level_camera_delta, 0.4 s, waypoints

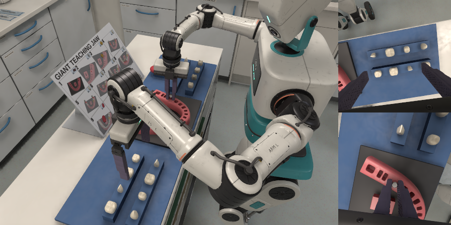R 9 727 830, -1 100 1, 98 1 -20, 14. L -93 617 446, 0 100 0, -35 0 -94, 128. Base. Camera 799, 0 70 71, 100 0 0

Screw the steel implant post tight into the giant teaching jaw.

R502500500500601500494 L500500500 B500500500
